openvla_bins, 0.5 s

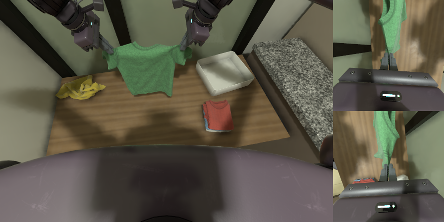R 63 -246 504, -33 22 92, -8 -98 21, 3. L -212 -229 497, 29 18 94, 7 98 -21, 3. Base. Head 0 64. Camera 722, 0 -43 -90

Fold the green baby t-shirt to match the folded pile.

111 129 127 127 125 121 1 111 137 123 128 124 121 0 131 130 119 128 128
